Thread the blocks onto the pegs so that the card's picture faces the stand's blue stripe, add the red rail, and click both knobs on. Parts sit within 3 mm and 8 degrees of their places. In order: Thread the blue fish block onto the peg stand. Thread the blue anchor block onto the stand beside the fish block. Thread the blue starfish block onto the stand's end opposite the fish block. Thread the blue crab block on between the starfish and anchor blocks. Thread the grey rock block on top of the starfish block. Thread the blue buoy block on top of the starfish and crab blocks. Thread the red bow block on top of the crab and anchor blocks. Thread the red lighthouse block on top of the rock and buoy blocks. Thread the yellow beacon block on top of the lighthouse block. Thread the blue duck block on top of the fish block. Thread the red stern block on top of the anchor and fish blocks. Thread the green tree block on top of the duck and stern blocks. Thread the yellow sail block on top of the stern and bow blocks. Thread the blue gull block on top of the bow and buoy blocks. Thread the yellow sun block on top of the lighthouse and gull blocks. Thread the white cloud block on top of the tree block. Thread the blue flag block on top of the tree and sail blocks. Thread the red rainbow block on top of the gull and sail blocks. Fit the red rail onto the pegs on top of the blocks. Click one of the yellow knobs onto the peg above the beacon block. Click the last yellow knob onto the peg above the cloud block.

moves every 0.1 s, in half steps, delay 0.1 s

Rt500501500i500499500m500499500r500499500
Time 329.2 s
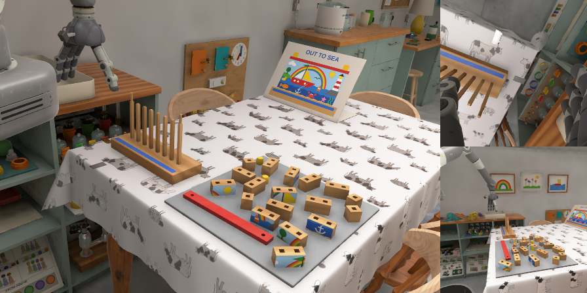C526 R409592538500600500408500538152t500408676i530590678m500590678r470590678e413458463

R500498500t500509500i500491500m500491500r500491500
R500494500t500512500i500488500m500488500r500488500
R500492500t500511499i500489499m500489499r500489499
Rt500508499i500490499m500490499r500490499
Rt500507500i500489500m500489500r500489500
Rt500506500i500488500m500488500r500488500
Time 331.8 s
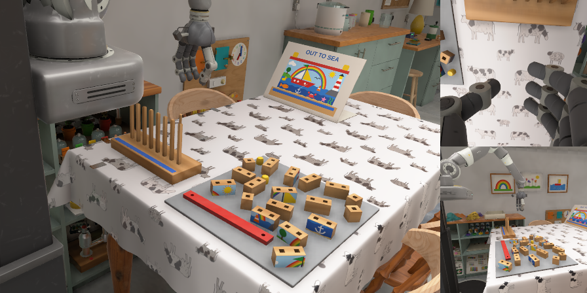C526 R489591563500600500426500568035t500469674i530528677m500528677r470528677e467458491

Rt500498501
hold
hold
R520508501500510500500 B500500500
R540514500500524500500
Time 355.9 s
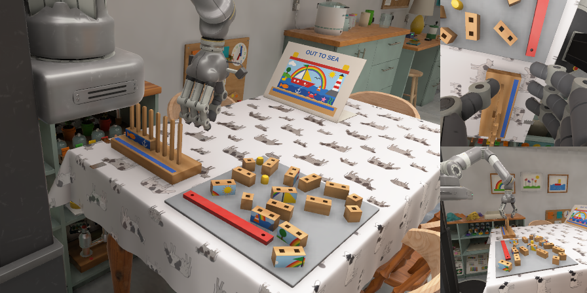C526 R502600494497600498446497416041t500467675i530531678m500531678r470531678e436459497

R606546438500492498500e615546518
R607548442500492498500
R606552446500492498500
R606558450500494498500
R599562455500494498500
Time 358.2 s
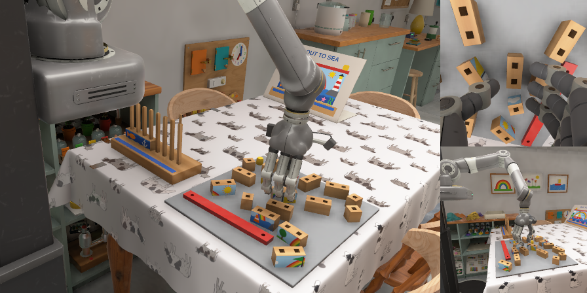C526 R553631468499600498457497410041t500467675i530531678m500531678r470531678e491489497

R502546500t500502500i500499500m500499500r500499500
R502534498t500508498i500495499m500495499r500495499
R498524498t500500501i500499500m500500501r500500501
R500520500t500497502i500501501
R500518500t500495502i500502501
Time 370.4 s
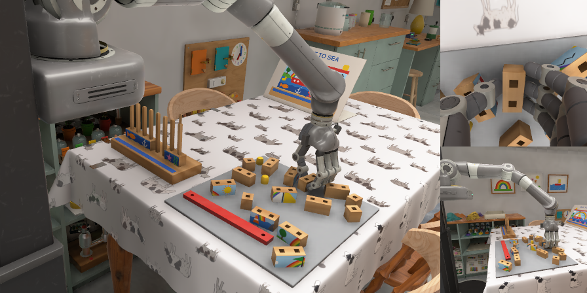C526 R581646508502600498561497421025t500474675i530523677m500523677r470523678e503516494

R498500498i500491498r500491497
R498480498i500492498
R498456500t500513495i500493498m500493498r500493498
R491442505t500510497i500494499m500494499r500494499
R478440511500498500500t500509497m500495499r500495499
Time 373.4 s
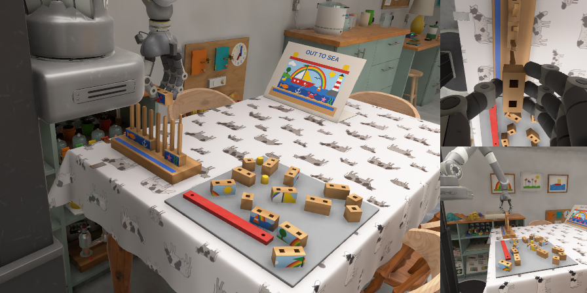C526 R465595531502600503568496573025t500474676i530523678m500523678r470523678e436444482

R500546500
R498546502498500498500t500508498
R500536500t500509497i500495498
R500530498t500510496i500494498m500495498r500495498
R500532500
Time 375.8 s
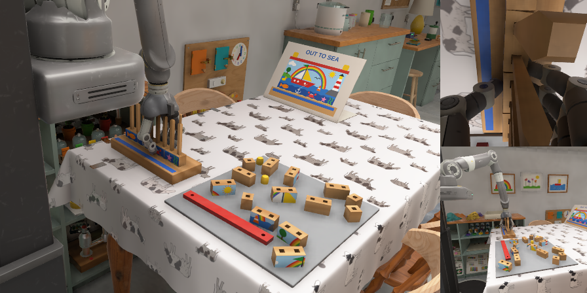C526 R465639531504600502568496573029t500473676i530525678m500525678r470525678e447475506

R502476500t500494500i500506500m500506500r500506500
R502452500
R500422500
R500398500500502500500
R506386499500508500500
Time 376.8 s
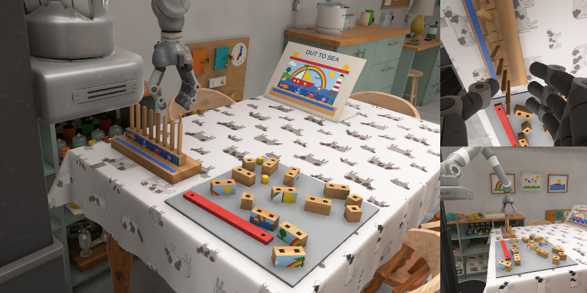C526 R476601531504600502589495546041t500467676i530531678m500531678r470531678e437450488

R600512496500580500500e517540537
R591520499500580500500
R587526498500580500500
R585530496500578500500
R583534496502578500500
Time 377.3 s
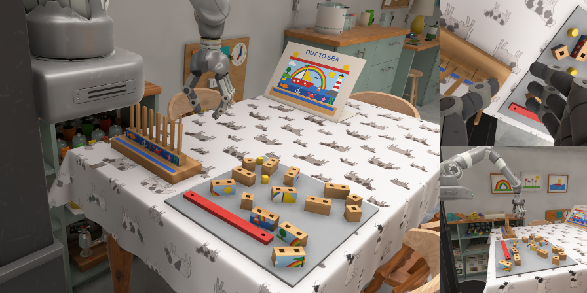C526 R502606530503600498595497470041t500467676i530531678m500531678r470531678e443461498

R583540498502578498500
R587548498502580498500
R587556496502578498500
R581562497502566498500
R569564498502554498500
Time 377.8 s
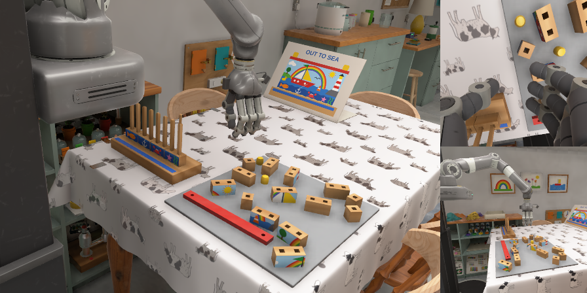C526 R526619530501600497549497413041t500467676i530531678m500531678r470531678e455481508

R545556498502534498500
R524542499502514498500
R510522499500504498500e503524505
hold
hold
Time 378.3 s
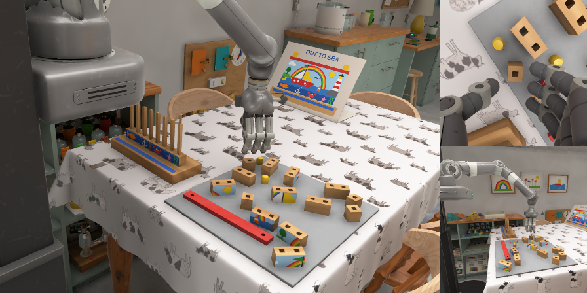C526 R535630529500600497528497404041t500467676i530531678m500531678r470531678e463497511

hold
R500524500t500504500i500496500m500496500r500496500
R500546500t500506498i500496499m500497499r500496499
R500546500t500503500i500497500m500497500r500497500
R500534500t500507498i500496499m500497499r500496499
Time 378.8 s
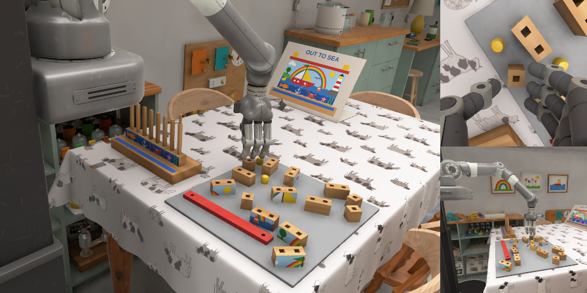C526 R535637529501600497528497404035t500470675i530528678m500529677r470528678e464500512

R500526500t500514496i500492498m500493499r500492498
R498522498t500499501i500501500m500500501r500500501
R500520500i500503501r500502501
R500520500t500492503r500504501
R500520500
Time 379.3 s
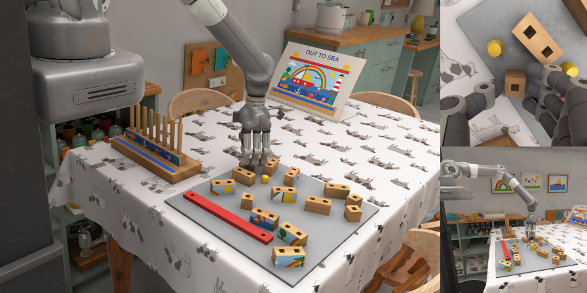C526 R535644529501600497528497404031t500473675i530526678m500528678r470526678e466506512

R500518500t500503500i500496500m500495500r500496500
R500512500t500507498i500497499m500496499r500496499
Rt500516495i500492498m500492498r500492498
Rt500518494i500491498m500491497r500491498
R500500498t500512496i500494498r500494498
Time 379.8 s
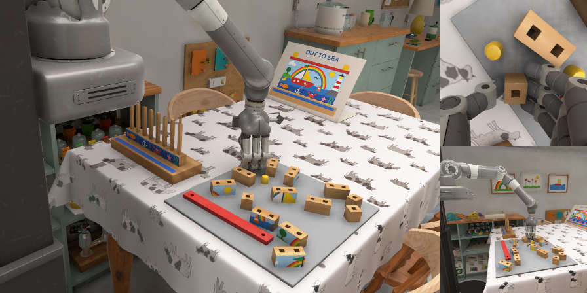C526 R535647530501600497528497404025t500477674i530522677m500526678r470521677e466509513

Rt500508497i500497499m500487496r500496499
Rt500504499m500490497r500500501
R500496500t500501500i500502501m500491498r500502501
R500476500t500500501i500503501m500492498r500503501
R498448500500496500500t500500501i500504502m500493499r500503501
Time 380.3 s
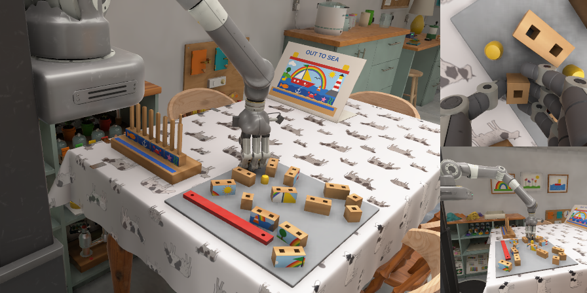C526 R535646529501600497528497404026t500478675i530518676m500527678r470518677e466508512

R492416499500482500500t500500501m500494499
R482394496500464500500i500502501m500495499r500502501e471408488
R467394491500442500500t500501499i500502500m500496499
R453406487498424500500t500501499r500502500
R443422486498416502500i500501500m500497499
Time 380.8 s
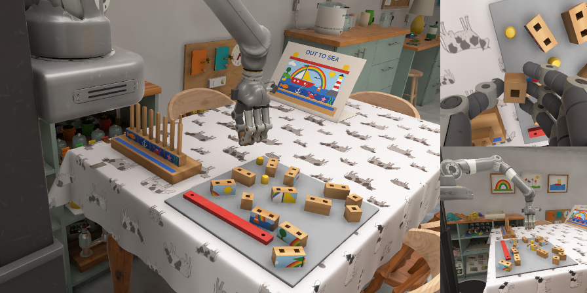C526 R530621528502600499559497420027t500475676i530522677m500525679r470521678e461487509

R439434485498414502500
R435444485498414500500
R433450485498414500500m500496499
R430454484498414500500t500503499r500499500
R428458482498414502500i500499500
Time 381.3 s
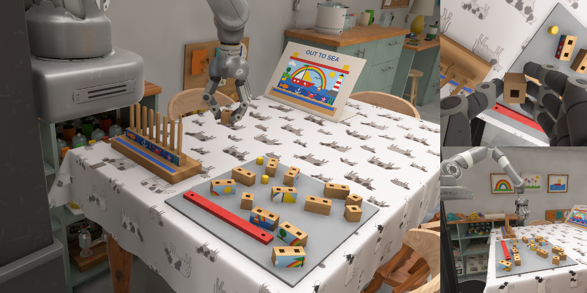C526 R512604524504600501599496490027t500475676i530522677m500525678r470522678e455461497

R422462481498416502500
R416466480498418500500
R412472480498426500500
R414480480500438500500
R434496483500460502500t500502499i500501500
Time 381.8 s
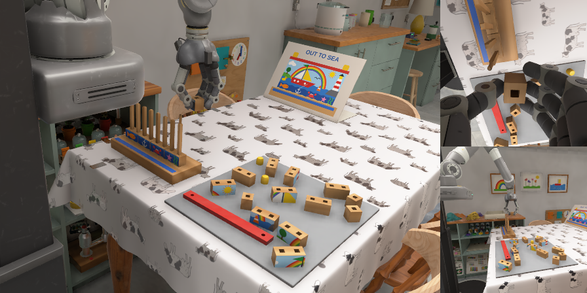C526 R489595518504600503578495563027t500475676i530521677m500525678r470521678e450443481

R455508488498480502500m500497499
R478510497r500501500
Rm500496499e493504505
Rt500504499i500499500m500495499r500499500
Rt500505499i500498500m500494499
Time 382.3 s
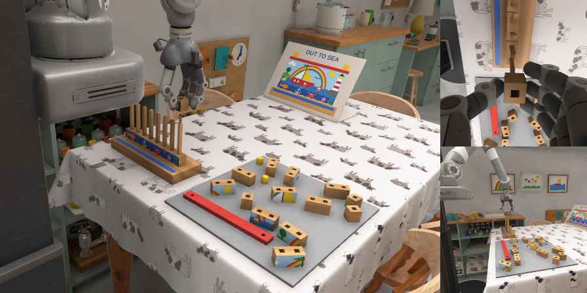C526 R481596516503600503568496573027t500475676i530522677m500525678r470522678e447441478

R500502498t500506499
R498516498t500505499
R498530498498498500500t500503499m500495498
R500538500t500501499i500501500
R500538500t500501500m500496499r500501500
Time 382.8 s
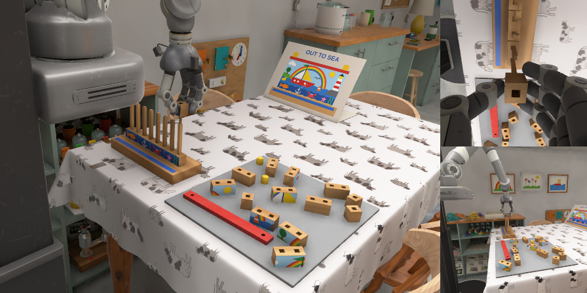C526 R480601516503600502568497574026t500476676i530520677m500526679r470520677e448443480

R500532498t500501500
R500526498t500501500i500501500
R500530500
R500540500m500497499r500501500
R500558500
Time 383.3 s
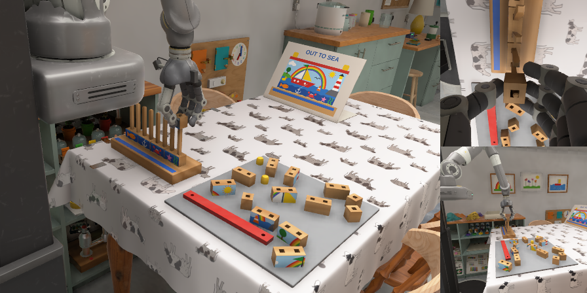C526 R481610516503600502568497574027t500475676i530522678m500525679r470521678e452449487

R500570500i500501500
R500572500
R500566498
R500548498m500496499
R500528500i500499500
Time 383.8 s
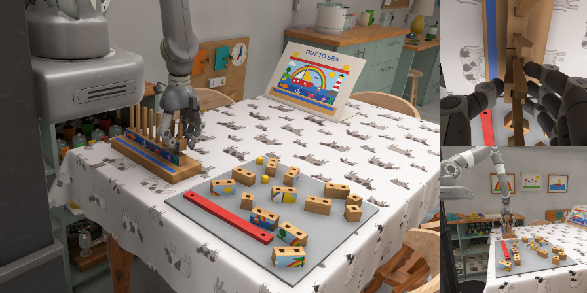C526 R481629516503600501568497574027t500475676i530523678m500525679r470522678e462462496

R500512498t500502499r500499500
R500504498
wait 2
Rm500497499
Rt500501500m500499500
Rt500499500i500501500m500501500r500501500
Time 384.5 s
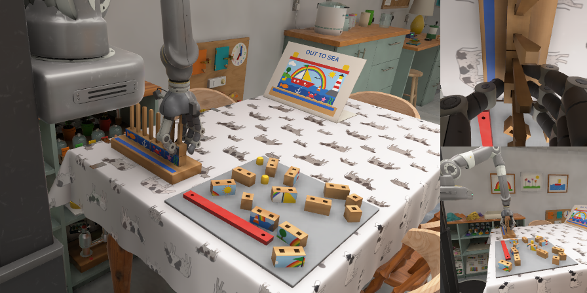C526 R481631516503600502568497574027t500475676i530522678m500525679r470521678e465466498

R500498500t500498500i500503500m500502500r500503500
Rt500497500m500503500
Rr500503500
Rt500498500i500502500m500500499r500503500
hold
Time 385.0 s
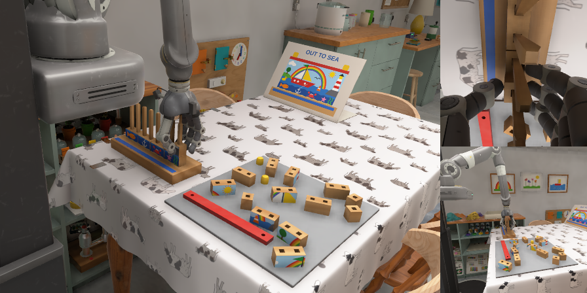C526 R481631516503600502568497574033t500472676i530525678m500528679r470525678e465465497

R500496500t500496500i500505501m500502500r500505501
R500478500t500494500i500506500m500504500r500506500
R500456500t500495500i500505500r500505500
R498432500i500503500
R502420498
R511434491
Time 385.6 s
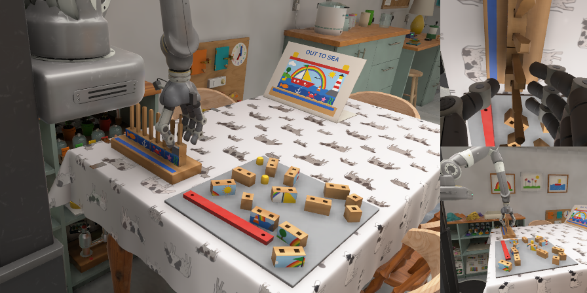C526 R481622516503600502568496574041t500467676i530531678m500531678r470531678e460458493

R527458484
R557480468498498500500
R584494451498496500500
R597504439500494500500
R601512431500492500500
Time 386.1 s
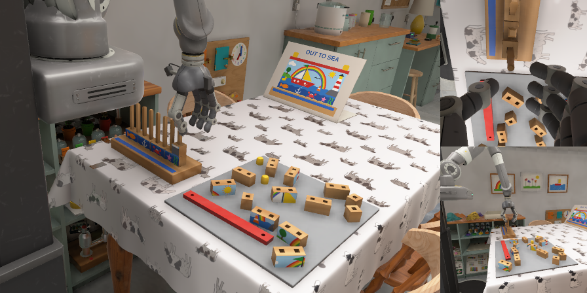C526 R493611509503600502566496575042t500466676i530531678m500531678r470531678e464449484

R597518425500492502500e596514461
R594522420500492502500
R589526414500492500500
R583528409500490500500
R578532406500492500500
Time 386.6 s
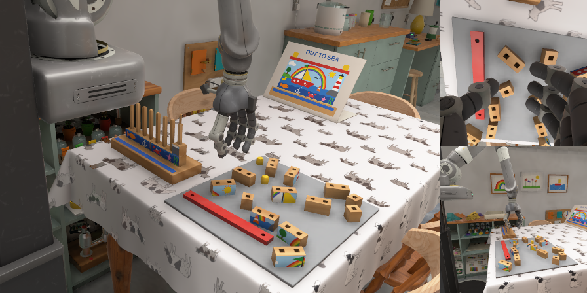C526 R520616487502600502560497580042t500466676i530531678m500531678r470531678e491453472

R572534405500494500500
R563536408500494500500
R554536417500494500500
R539534439
R523530463
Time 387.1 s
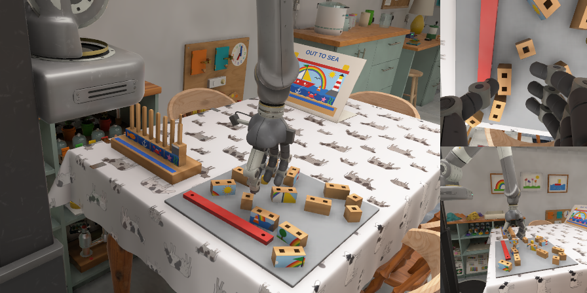C526 R539626462501600502554498584042t500466676i530531678m500531678r470531678e513462453

R508518483
R503504496
hold
hold
R500524502t500504500i500496500m500496500r500496500
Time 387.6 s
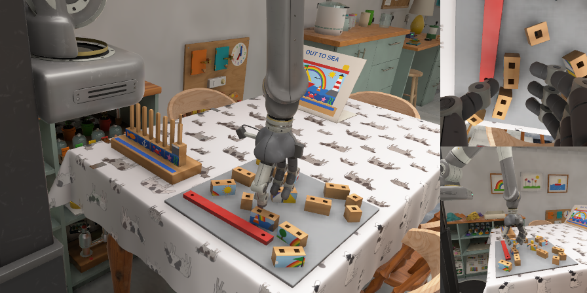C526 R542630457501600502554498584042t500466676i530531678m500531678r470531678e518465449

R500548502t500506498i500497499m500497499r500497499
R500556502t500503500i500497500m500497500r500498500
R502552500t500507498i500497499m500497499r500497499
R500540500t500514496i500493499m500493499r500493499
R500528500t500501500i500499500m500499500r500500501
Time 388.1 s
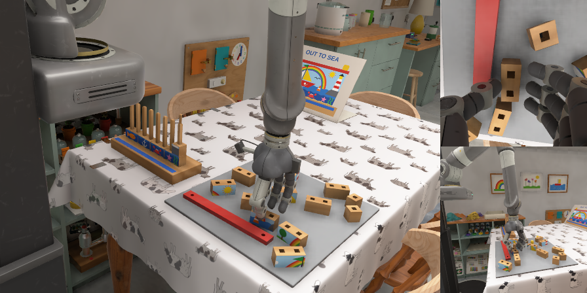C526 R542642457501600502554498584034t500471675i530528678m500528678r470528677e523476450

R498516500t500501500i500499500m500499500r500499500
R500508500t500502500i500498500m500498500r500498500
Rt500504500i500497500m500497500
Rt500505499
Rt500506498i500496499m500496499r500497499
R500500500t500507498i500495499m500495499r500496499
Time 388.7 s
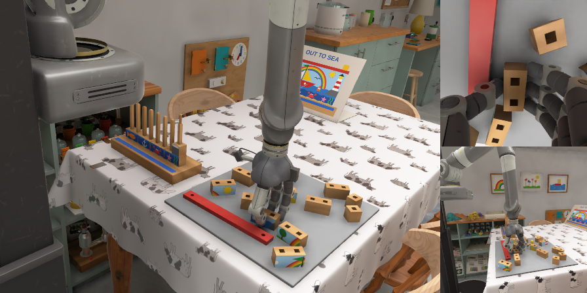C526 R542646457501600502554498584027t500475675i530525678m500525678r470526678e525480450

R500496500t500508498r500495499
R500474500m500495499
R498450502t500509498i500495499m500494499r500495499
R487436508t500510497i500494499r500494499
R475430523t500511496i500493498m500493498
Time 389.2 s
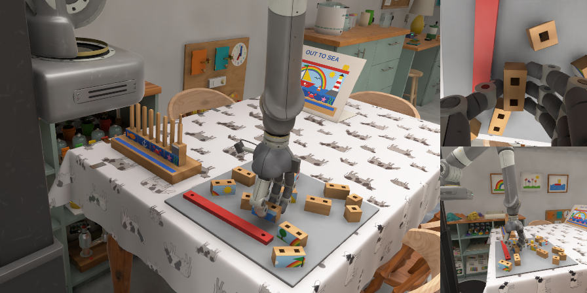C526 R542638458502600502554497584025t500476675i530524678m500525678r470525678e522474450

R455424544500502500500t500512496m500492498r500493498
R437422564500504500500t500513496i500492498r500492498
R423424574500506500500t500514496m500491498
R418426579500506502500t500515495
R420432580500506502500t500516494i500491497m500491497r500492498
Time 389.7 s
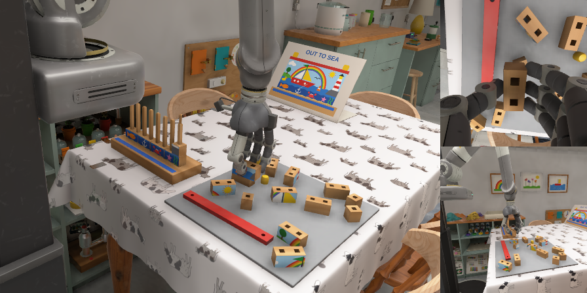C526 R526617473502600503557496582025t500476675i530524678m500524678r470525678e504454459

R420436580500506500500t500514495i500492497
R416438581500508500500t500513495m500492497r500493498e400454522
R414440581500508502500t500512496i500493498m500493498e412460506
R416444581500508502500r500494498e419466503
R416450583500508500500t500511496i500494498e421474505
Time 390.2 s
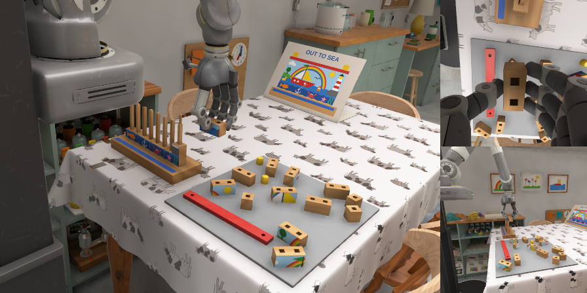C526 R502599495502600503563496578025t500476675i530524678m500524678r470525678e475440467

R413454587500506500500
R411460588500506500500
R413478585500506500500
R422498578500504502500t500512496i500493498
R444520555502502502500
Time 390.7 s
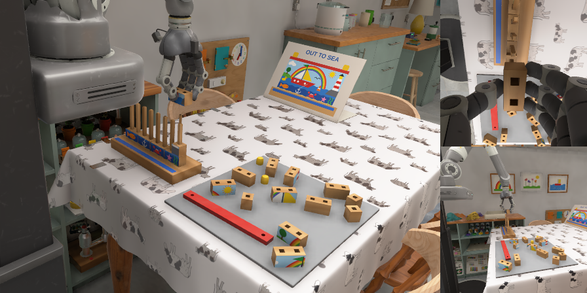C526 R478590519503600502567496574025t500476675i530524678m500524678r470525678e453436470

R472534528
R490528511
R498510502
hold
hold
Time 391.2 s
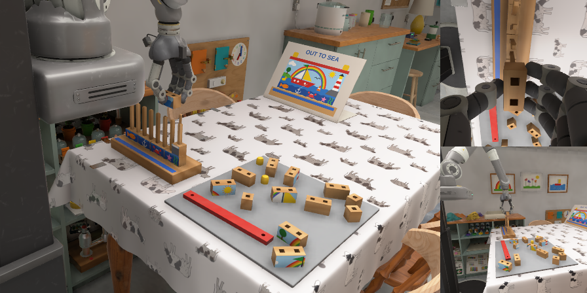C526 R471595525503600503568496573025t500476675i530524678m500524678r470525678e450441477

hold
hold
R500524500498502498500
R498546498498504498500
R498548500
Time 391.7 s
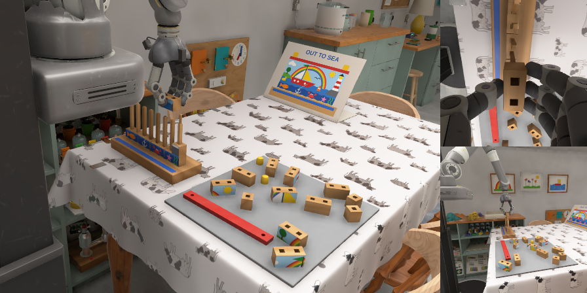C526 R471599525503600502568496573025t500476675i530524678m500524678r470525678e450442479

R500538500
R500532498
R500534500
R500552502
R500570500
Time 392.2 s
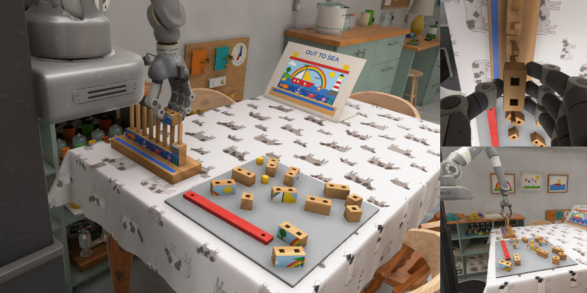C526 R471610525504600502569496572025t500476675i530524678m500524678r470525678e452449487

R500580498
R502578498
R503560496
R503536496
R502514498
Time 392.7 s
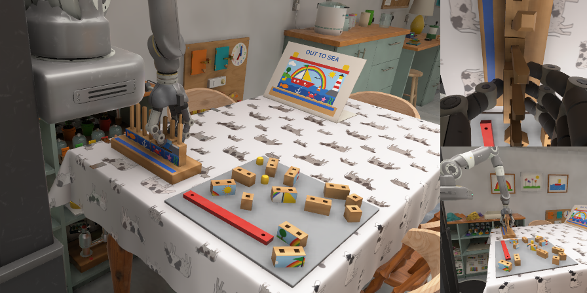C526 R472630524503600502569496572025t500476675i530524678m500524678r470525678e457465499

R500504498500502498500
hold
R500502498500500500500
hold
hold
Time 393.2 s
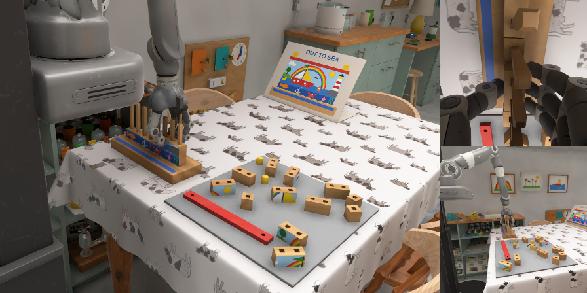C526 R472631525504600503569495572025t500476675i530524678m500524678r470525678e458466500

Rt500509497i500495499m500494498r500495499
Rt500503499i500498500m500498500r500498500
Rt500499500i500501500m500501500r500501500
Rt500498500i500502500m500502500r500502500
R500500498
hold
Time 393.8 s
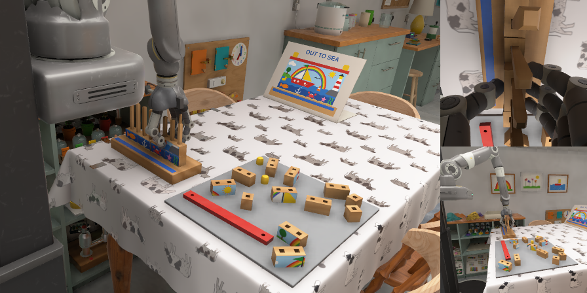C526 R472631524504600503569496572029t500474675i530526678m500526678r470527678e458466500

R500496498t500496500i500503500m500503500r500503500
R500478498t500493500i500505500m500505500r500505500
R500452500r500504500
R500422500
R504402501500504500500
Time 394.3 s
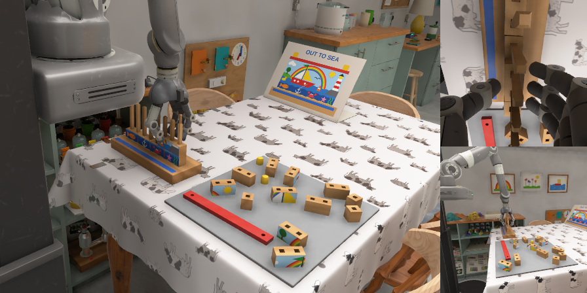C526 R472623524504600503569495572039t500468675i530531678m500531678r470531678e457462497

R521404509500528500500
R538420517498554502500t500499501
R555448528498570502500
R567476530498578500500
R569494526498580500500
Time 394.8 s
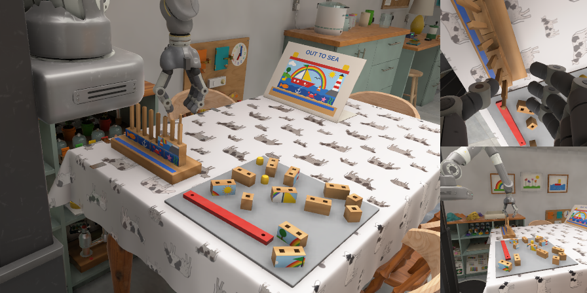C526 R481602528504600501593496536042t500466676i530531678m500532678r470532678e450448486

R566504521500580500500
R563510515502578500500
R559516508502578500500
R558520502500580500500
R555522498500580500500
